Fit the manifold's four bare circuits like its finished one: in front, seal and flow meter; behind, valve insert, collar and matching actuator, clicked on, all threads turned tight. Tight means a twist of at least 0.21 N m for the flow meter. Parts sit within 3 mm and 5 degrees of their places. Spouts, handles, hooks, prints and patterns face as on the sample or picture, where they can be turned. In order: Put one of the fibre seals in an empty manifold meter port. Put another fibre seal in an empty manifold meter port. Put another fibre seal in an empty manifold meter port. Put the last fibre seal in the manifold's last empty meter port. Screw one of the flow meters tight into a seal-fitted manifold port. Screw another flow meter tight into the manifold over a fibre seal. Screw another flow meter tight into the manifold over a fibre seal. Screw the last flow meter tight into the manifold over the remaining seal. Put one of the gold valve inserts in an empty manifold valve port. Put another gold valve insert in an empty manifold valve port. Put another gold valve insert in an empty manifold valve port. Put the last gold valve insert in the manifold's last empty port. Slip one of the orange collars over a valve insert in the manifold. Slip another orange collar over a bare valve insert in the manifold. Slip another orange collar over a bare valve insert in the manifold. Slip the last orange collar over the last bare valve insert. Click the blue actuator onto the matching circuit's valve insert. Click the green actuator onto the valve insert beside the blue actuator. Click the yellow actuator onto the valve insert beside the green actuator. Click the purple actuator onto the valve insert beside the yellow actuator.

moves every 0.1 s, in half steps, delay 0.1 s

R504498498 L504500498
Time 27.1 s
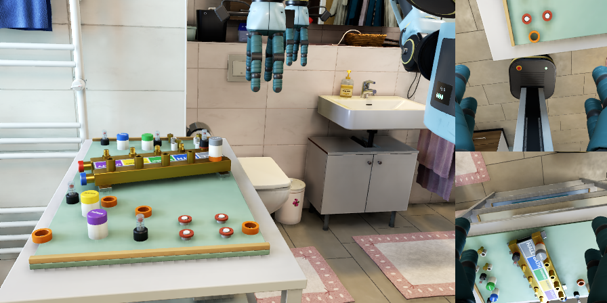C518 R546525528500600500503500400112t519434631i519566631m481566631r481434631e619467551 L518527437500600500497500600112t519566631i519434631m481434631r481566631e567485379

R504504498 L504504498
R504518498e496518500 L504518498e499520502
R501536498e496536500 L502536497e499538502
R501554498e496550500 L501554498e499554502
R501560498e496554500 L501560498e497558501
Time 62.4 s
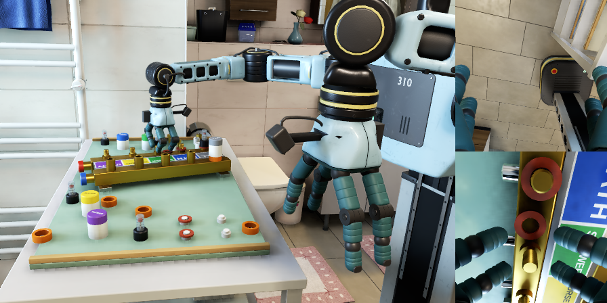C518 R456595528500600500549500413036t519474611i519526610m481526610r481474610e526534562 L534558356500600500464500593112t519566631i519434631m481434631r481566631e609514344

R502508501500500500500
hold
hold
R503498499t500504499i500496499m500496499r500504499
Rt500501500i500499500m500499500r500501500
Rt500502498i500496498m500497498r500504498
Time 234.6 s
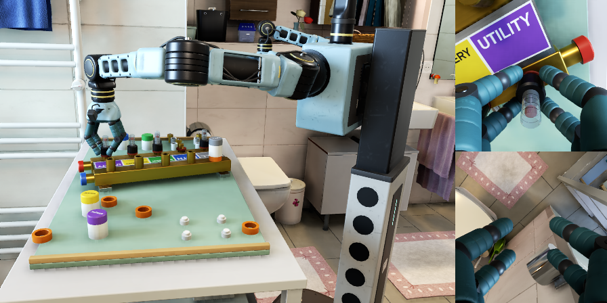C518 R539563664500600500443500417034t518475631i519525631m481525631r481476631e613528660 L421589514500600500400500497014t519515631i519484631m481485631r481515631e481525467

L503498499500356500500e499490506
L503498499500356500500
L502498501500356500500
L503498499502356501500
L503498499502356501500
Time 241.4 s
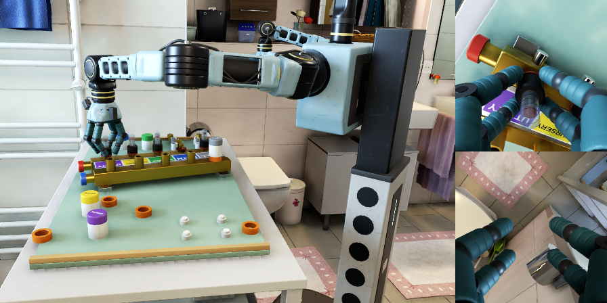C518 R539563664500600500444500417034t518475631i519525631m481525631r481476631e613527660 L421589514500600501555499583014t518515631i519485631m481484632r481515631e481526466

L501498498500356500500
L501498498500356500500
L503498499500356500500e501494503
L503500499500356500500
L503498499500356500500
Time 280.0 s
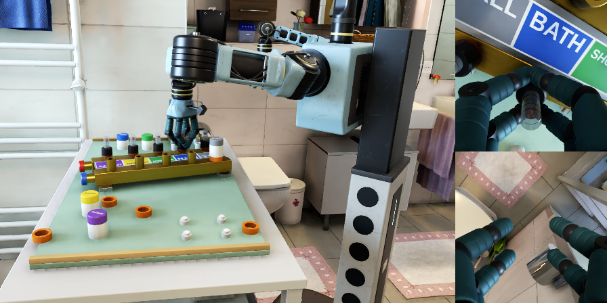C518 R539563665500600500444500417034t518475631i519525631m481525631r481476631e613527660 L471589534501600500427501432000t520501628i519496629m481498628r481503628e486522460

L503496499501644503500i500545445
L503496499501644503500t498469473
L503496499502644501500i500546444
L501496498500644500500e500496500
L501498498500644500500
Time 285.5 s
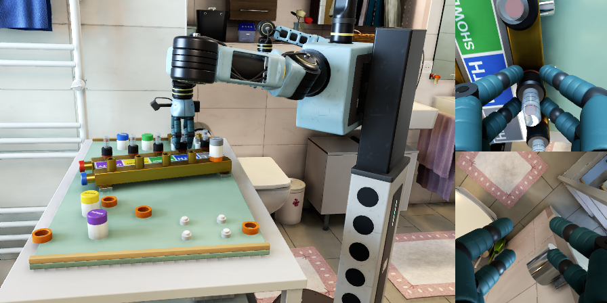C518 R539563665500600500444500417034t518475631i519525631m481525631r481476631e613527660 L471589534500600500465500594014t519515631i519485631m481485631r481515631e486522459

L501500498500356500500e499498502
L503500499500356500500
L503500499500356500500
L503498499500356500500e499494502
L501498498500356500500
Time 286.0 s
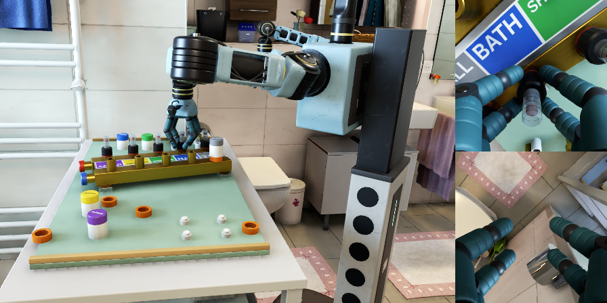C518 R539563665500600500443500417034t518475631i519525631m481525631r481476631e613527660 L471589534500600500401500517014t519515631i519485631m481485631r481515631e486522459

L501498498500356500500
L501500498500356500500e499492506
L501500498500358500500
L501498498500360500500
L503498499502372501500
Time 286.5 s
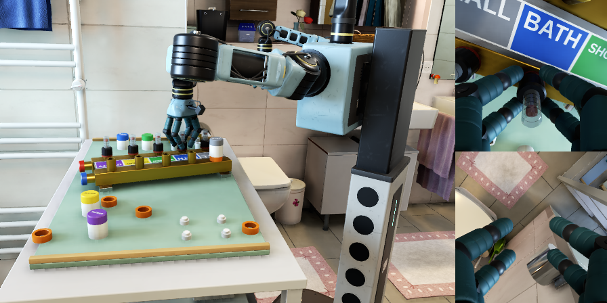C518 R539563665500600500443500417034t518475631i519525631m481525631r481476631e613527660 L471589534500600500435500424014t519515631i519485631m481485631r481515631e486521460

L503498499502392501500
L503500499502430501500
L501500498500464500500
hold
hold
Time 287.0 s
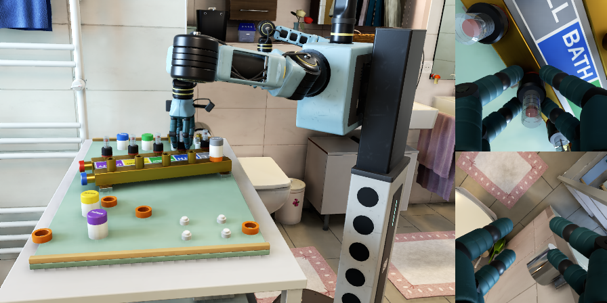C518 R539563665500600500444500417034t518475631i519525631m481525631r481476631e613527660 L471589534500600500488500401014t519515631i519485631m481485631r481515631e486522460

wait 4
L501500498
hold
hold
L500500500t500494500i500505500m500504500r500495500
hold
Lt500494500i500505500m500504500
L501502498501504498500t500494500i500505500m500504500r500495500
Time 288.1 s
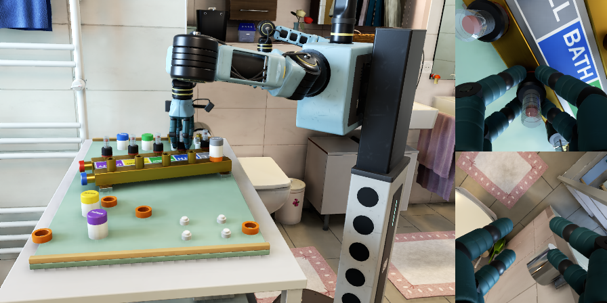C518 R539563665500600500443500417034t518475631i519525631m481525631r481476631e613527660 L471589534500600500489500401006t519510631i519488631m481488631r481512631e486522460

L501502498501522498500t500499499i500501500m500504500r500495500
L501500498500548500500m500504501r500495500
L501500498502584501500m500504500r500495499e500496504
L503500499500614500500m500505500
L503500499500632500500t500485492i500525486m500523486r500476486
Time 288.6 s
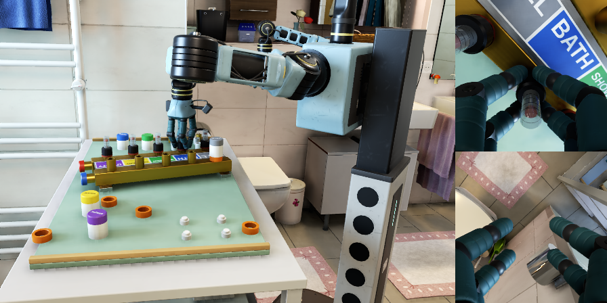C518 R539563665500600500443500417034t518475631i519525631m481525631r481476631e613527660 L471589534500600500458500409003t519509631i519489632m481493631r481507631e486522460

L503498499500640500500t499470480i500544464m500540464r500459463
L501498498500642500500t499464468i500548443m500546442r500452440
L501496498502644501500t499469472i500544446m500543446r500454443e500500500
L501496498501644503500t499470474m500542447
L501496498501644503500
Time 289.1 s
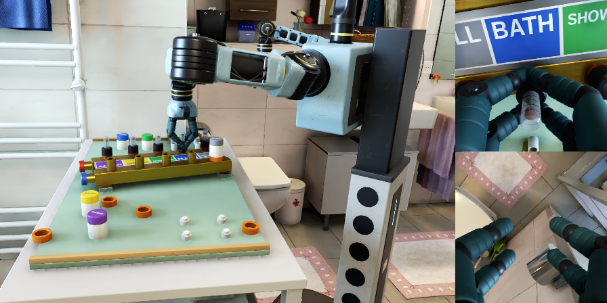C518 R539563665500600500443500417034t518475631i519525631m481525631r481476631e613527660 L471590534501600500401501487000t520500625i519495630m481499628r481504630e486522460

L501496498499644502500m500542448r500454442e499496502
L500496500500644500500i500546444
L500496500500644500500m500541449
L500496500500644500500m500540450r500453441
L500498500500644500500e498498503
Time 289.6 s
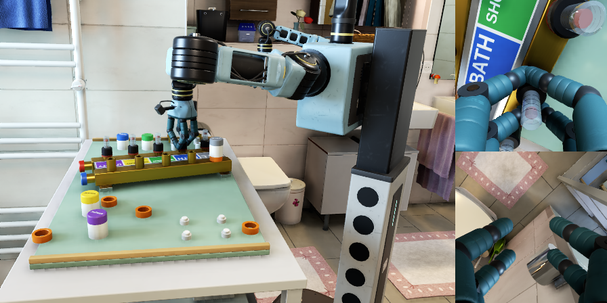C518 R539563664500600500444500417034t518475631i519525631m481525631r481476631e613527660 L471590534500600500438500579000t520500625i519494630m481500627r481505631e486522460

L500498500500644500500m500540451
L500498500502644501500
L500498500502646501500
L500498500502644501500t498472476i500547442r500452440e501498498
L500498500500644500500
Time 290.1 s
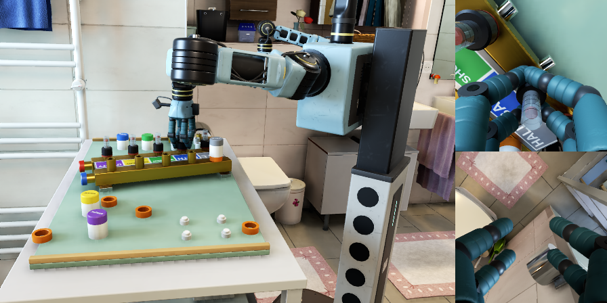C518 R539563664500600500444500417034t518475631i519525631m481525631r481476631e613527660 L471590534500600500537500593000t520500625i519493631m481500627r481506631e485523459

L500498500500644500500r500452439
L502498501500644500500
L502496501500644500500e499498502
L502496501500644500500
L502496501500644500500
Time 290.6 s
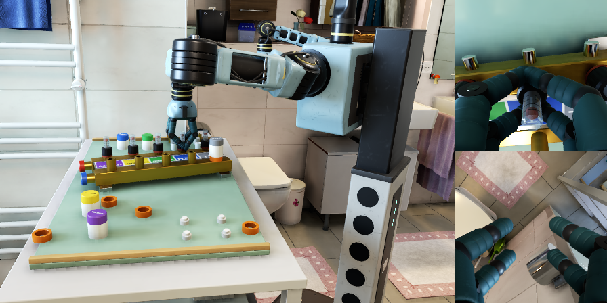C518 R539563664500600500444500417034t518475631i519525631m481525631r481476631e613528660 L471590534500600500599500516000t520500625i519493631m481501627r481507632e486523459

L503496499500644500500
L503496499500646500500e499498502
L503498499500642500500t499473478i500546446m500539455r500451442
L503498499500630500500
L504498498500608500500t498472476i500548441m500539452r500451438
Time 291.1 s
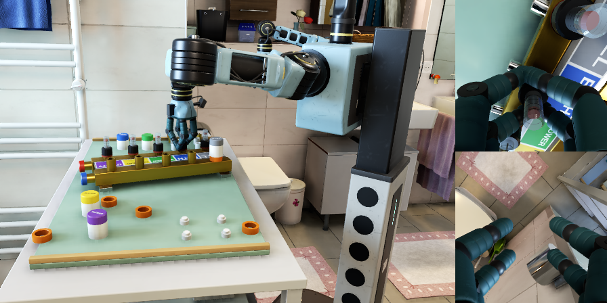C518 R539563665500600500443500418034t518475631i519525631m481525631r481476631e613528660 L471590534500600500564500424000t520499625i519493631m481501626r481507632e485523459

L503498499500572500500
L503498499500538500500
Li500548442m500539453
hold
hold
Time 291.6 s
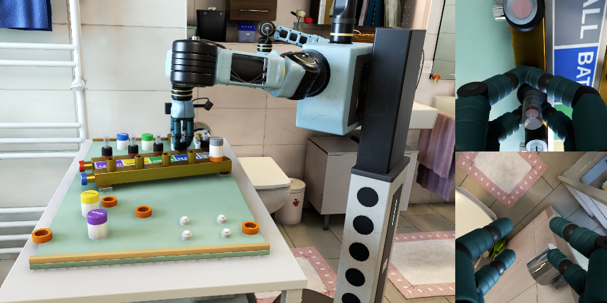C518 R539563665500600500443500417034t518475631i519525631m481525631r481476631e613528660 L471590534500600500529500404000t520499625i519493631m481502626r481508632e485524459

hold
Lt499476480i500546449m500536460r500452446
L503498499500498500500t499494495i500529477m500518485r500469475
L503498499500488500500t499517505i500496497m500486503r500503496
L503498499500470500500t499526506i500482500m500473505r500517499
L503498499500436500500t499526506e499492502
L503498499500402500500t499521503i500482502m500477504r500516501
L501498498500378500500t499507501i500492501m500490502r500507501
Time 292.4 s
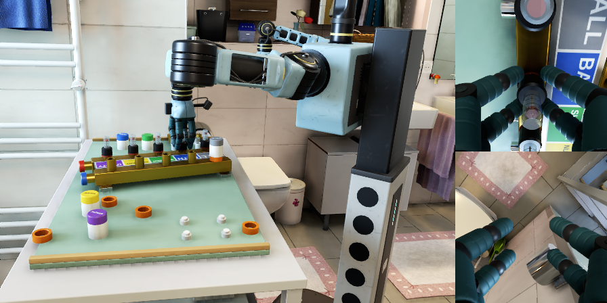C518 R539563664500600500444500417034t518475631i519525631m481525631r481476631e613527660 L471590534501600500545500411022t519520630i519482630m481483630r481518631e485524459

L501500498500368500500t499500500i500497500m500497500r500503500
L501500498500364500500t500497500e500498500
L501500498500364500500m500501500
L501498498500364500500
L501498498500368500500
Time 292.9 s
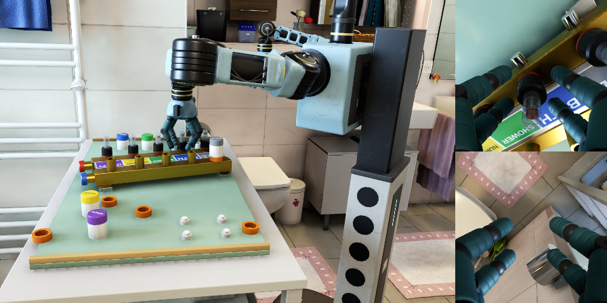C518 R539563665500600500443500417034t518475631i519525631m481525631r481476631e613527660 L471590534501600500598500482035t519526631i519474631m481474631r481525631e485523459

L503498499500392500500e500494500
L504500498500422500500
L505500496500456500500
L504498493499478502500
L507498488
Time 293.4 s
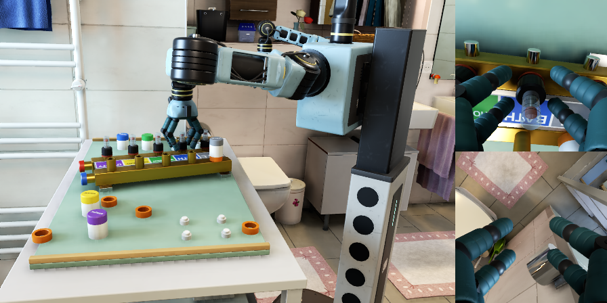C518 R539563665500600500443500417034t518475631i519525631m481525631r481476631e613527660 L471590534501600500586499551035t519526631i519474631m481475631r481526631e486523459

L510498483
L514498480
L514498480
L511498486
hold
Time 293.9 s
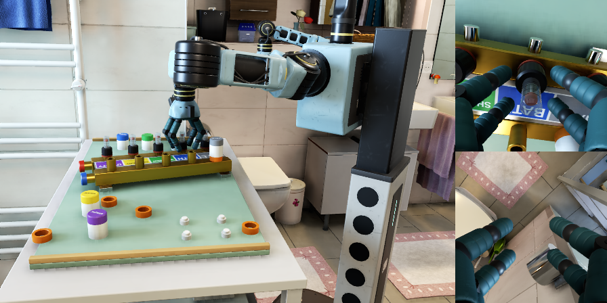C518 R539563664500600500444500417034t518475631i519525631m481525631r481476631e613527660 L473590531500600500584500554035t519526631i519474631m481475631r481526631e487524456

hold
L501500498
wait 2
Lt500495500i500510500m500505500r500490500
hold
Lt500495500i500505500m500505500r500495500
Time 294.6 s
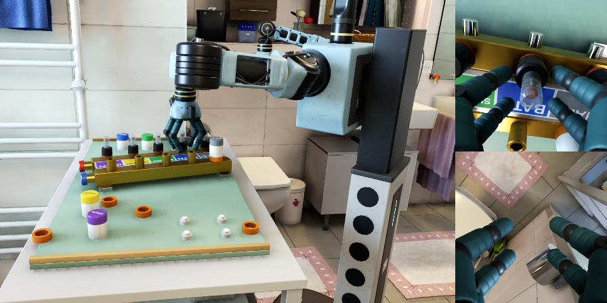C518 R539563664500600500444500417034t518475631i519525631m481525631r481476631e613527660 L474590530500600500584500554033t519525631i519475631m481475631r481524631e488525455

Lt500495500i500499500m500505500r500496500
Lt500499500m500505500
L501498498500502500500t500491497i500515495m500512496r500487496
L499498497500512500500t500476488i500539479m500534481r500466480
L498498496500522500500t500464478i500551460m500545463r500455462
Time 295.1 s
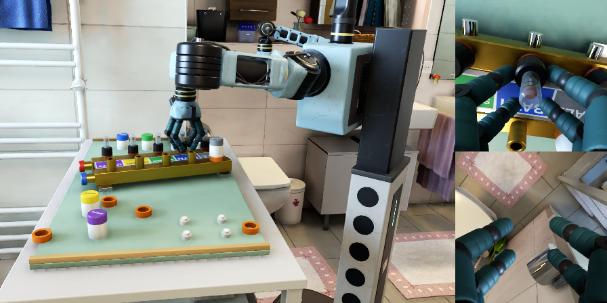C518 R539563665500600500443500417034t518475631i519525631m481525631r481476631e613527660 L474590530500600500585500553025t519520631i519479631m481484631r481515631e488525455

L498498496500532500500t500467480i500547464m500533472r500467471
L496496495500536500500t500471484i500544470m500528479r500472478
L495496497500536500500t500473486i500542472m500526481r500475481
L495496497503536499500t500474487i500541474m500525482r500475482
L495498497503536499500t499475487i500540475m500524483r500476483
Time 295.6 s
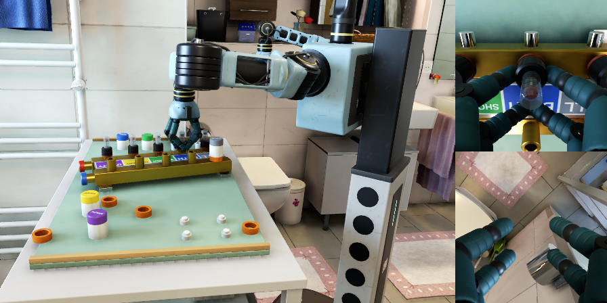C518 R539563665500600500444500417034t518475631i519525631m481525631r481476631e613527660 L473590529500600500594500535020t519518630i519482631m481494626r481504626e488525455

L495498497502538501500t499475488i500539476m500523484r500477484
L497496498500536500500t499476488i500538476m500523485
L497496498500534500500i500537477m500522485r500478484
L498498499500524500500t499477489m500522486r500478485
Li500536478
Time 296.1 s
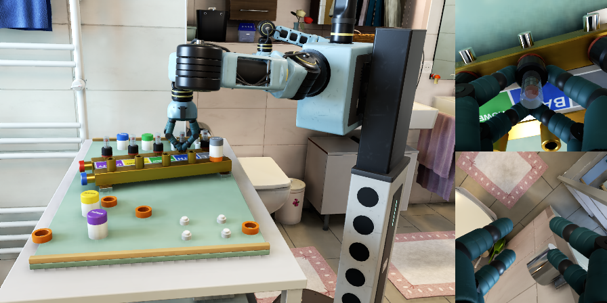C518 R539563665500600500443500417034t518475631i519525631m481525631r481476631e613527660 L471590529500600500599500510019t520518630i519482631m481494626r481504626e488525455

hold
Lm500521486r500479486
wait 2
Lt499488496i500520492m500511494r500489494
Lt500501500i500501500m500500501r500499500
Lt500502500i500498500m500498500r500502500
L503498499500500500500t500504500i500496500m500496500r500504500
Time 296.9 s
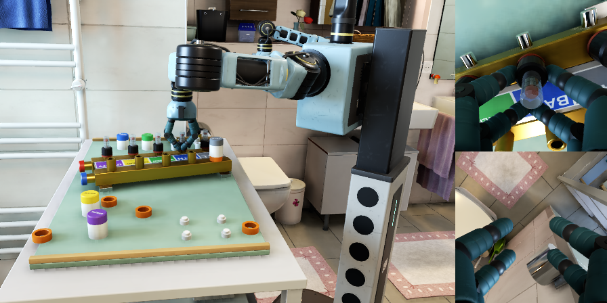C518 R539563664500600500443500417034t518475631i519525631m481525631r481476631e613527660 L471589529500600500600500505022t520520630i519481631m481492627r481505627e488525455

L503498499500488500500t500506500i500494500m500490501r500512502
L507498500500472500500t499507501i500494500m500487503r500515503
L509498501500450500500t499502501i500496500m500488503r500514504e499492502
L513500501500434500500i500499500m500491503r500510503
L512500503500434500500r500506502
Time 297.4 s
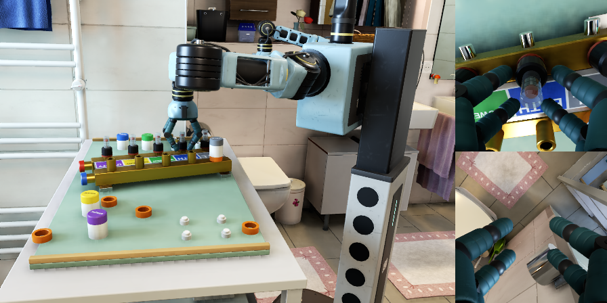C518 R539563664500600500444500417034t518475631i519525631m481525631r481476631e613527660 L472589529500600500597500523035t519526631i519474631m481480630r481520630e488525455

L511500502500442500500m500496501r500504501
L506498501500462500500
L504498500
Lt500501500
hold
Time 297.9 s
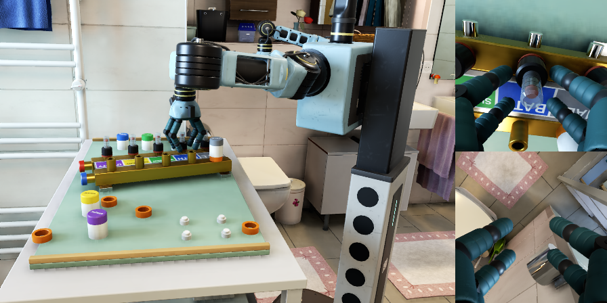C518 R539563665500600500443500417034t518475631i519525631m481525631r481476631e613527660 L473589530500600500585500553034t519525631i519475631m481475631r481524631e488525455

Lr500501500
hold
Lt500495500i500505500m500505500r500495500
hold
Lt500495500i500505500m500505500r500494500
Lt500495500i500505500m500505500r500494500
Lt500499500i500501500m500505500
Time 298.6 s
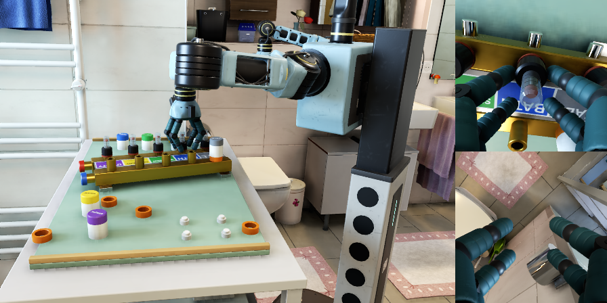C518 R539563665500600500443500417034t518475631i519525631m481525631r481476631e613527660 L474589530500600500585500553027t519521631i519478631m481479631r481520631e488525455

Lt500483493i500526489m500524489r500476489
L501500498500506500500t500469483i500545471m500541472r500459471
L499500497500518500500t500465478i500549462m500542465r500458464
L498498496502528501500t499469483i500545468m500529478r500471477
L496498495502534501500t499472485i500542471m500526481r500474480
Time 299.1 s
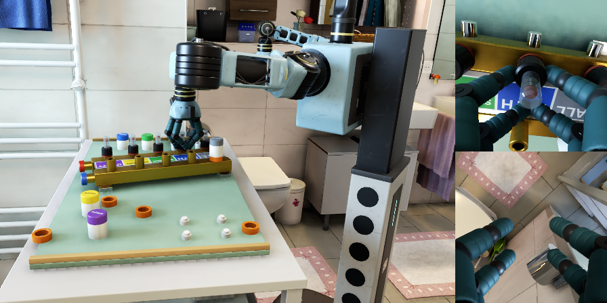C518 R539563665500600500443500417034t518475631i519525631m481525631r481476631e613527660 L473589530500600500587500550021t520518630i519481631m481495626r481504626e488525455

L496498495500536500500t499473486i500541473m500525483r500475482
L496498495500538500500t499474487i500540474m500524484r500476483
L496498495500538500500t499475487i500540475m500523484r500477484
L495498497500538500500t499475488i500539476
L495498497500536500500t499476488i500538477m500522485r500478485
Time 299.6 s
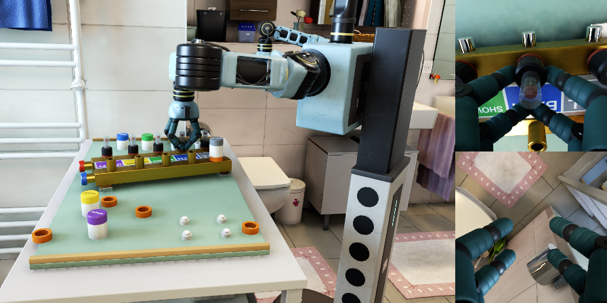C518 R539563664500600500444500417034t518475631i519525631m481525631r481476631e613527660 L472590529500600500596500526020t519518630i519481631m481495626r481504626e488525455

L495498497500536500500
L497498498502530501500i500537477
hold
hold
L500498500500504500500
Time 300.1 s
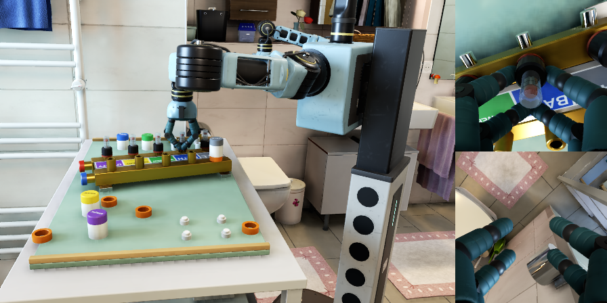C518 R539563665500600500444500417034t518475631i519525631m481525631r481476631e613527660 L471590529500600500600500505019t519518630i519482631m481495626r481505626e488526455

hold
hold
L501498498t500482492i500529485m500517490r500483490
Lt500494498i500511496m500506497r500494497
Lt500501500i500499500m500499500r500501500
L501496498t499503500i500497500m500497500r500503500
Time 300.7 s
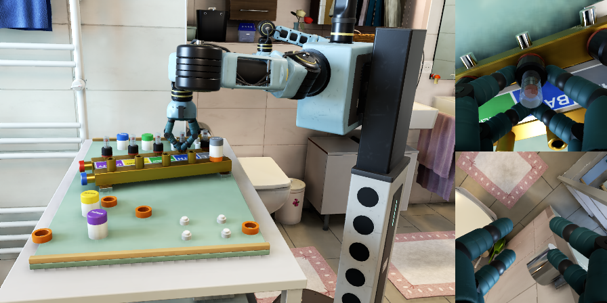C518 R539563664500600500443500417034t518475631i519525631m481525631r481476631e613527660 L471589529500600500600500504021t520519630i519481631m481494626r481505626e488525455

L503482499t499504500i500495500m500495500r500504500
L503466499t499506500i500494500m500489502r500512502
L501446498t500506501i500496500m500487504r500514504e504482498
L502434501t500502501i500498500m500488504r500513504
L497438517500498500500m500492503r500509503
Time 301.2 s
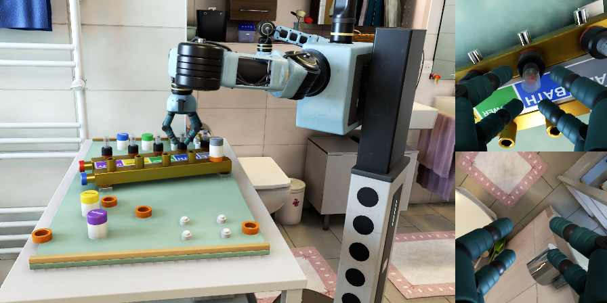C518 R539563664500600500443500417034t518475631i519525631m481525631r481476631e613527660 L471583529500600500600500503035t519526631i519475631m481483629r481517629e489525454

L493452540500494500500m500495501
L484472574500488500500m500497501
L476488602500480500500r500502500
L472502621500470500500
L470510631500460500500m500499500e460466637
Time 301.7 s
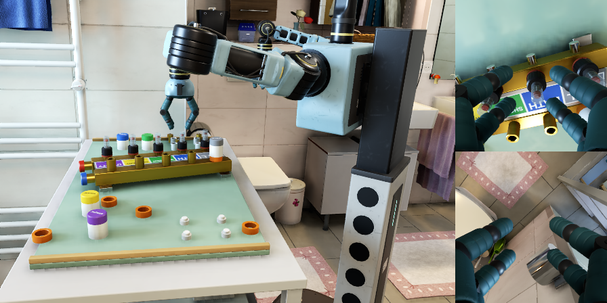C518 R539563664500600500444500417034t518475631i519525631m481525631r481476631e613527660 L468576542500600500599500511034t519525631i519475631m481476631r481524631e484517464

L471518634502452501500e470476640
L470524636503448502500e479490641
L471530634503450502500e488504642
L472536632503456502500e498514641
L474540622503466502500
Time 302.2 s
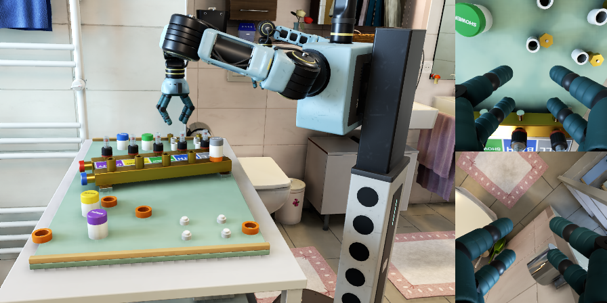C518 R539563665500600500443500417034t518475631i519525631m481525631r481476631e613527660 L461580570501600499590500543034t519525631i519475631m481475631r481525631e478513493

L477542605503474502500
L482540578503482502500
L488538551
L495526525
L498514508501498503500
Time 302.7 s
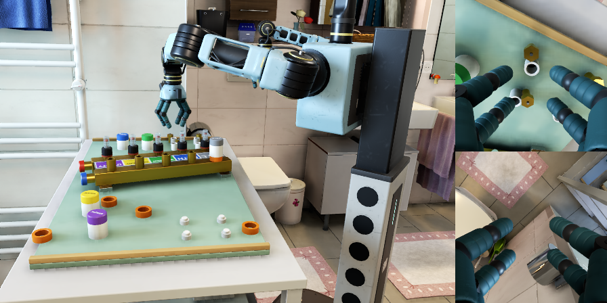C518 R539564665500600500444500417034t518475631i519525631m481525631r481476631e614527660 L457588589501600500582499557034t519525631i519475631m481475631r481525631e479518516

hold
hold
hold
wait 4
L499498497
hold
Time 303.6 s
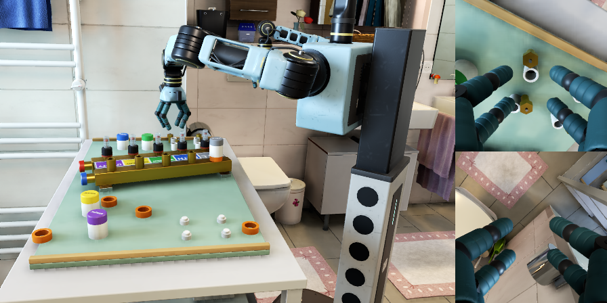C518 R539563665500600500443500417034t518475631i519525631m481525631r481476631e614527660 L457590589500600500582500557034t519525631i519475631m481475631r481525631e480519517

hold
hold
Lt500497499i500505499m500505499r500495499
L502502497t500486496i500521493m500521493r500479493
L500514496t500495499i500507498m500508498r500492498
L500528496t500485495i500522491m500522491r500478491
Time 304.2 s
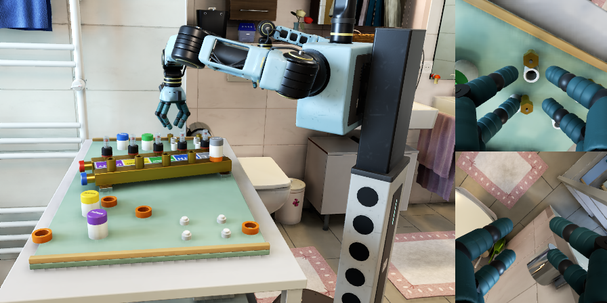C518 R539563665500600500444500417034t518475631i519525631m481525631r481476631e614527660 L457590589500600500582500557016t519518629i519485628m481485629r481515628e480519517

L500538496t500505502i500491503m500491503r500509503
L502542497i500490504
L502536497m500486505r500514505
L501530498
L501518498
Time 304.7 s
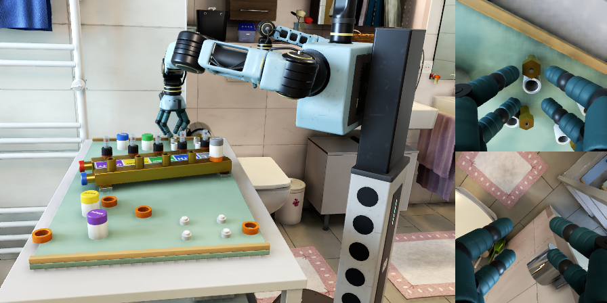C518 R539563665500600500444500417034t518475631i519525631m481525631r481476631e614527660 L457597589500600500582500557024t519520631i519480631m481480630r481520630e479523518

hold
hold
hold
Lt500496500i500505500m500505500r500496500
hold
Lt500496500i500505500r500496500
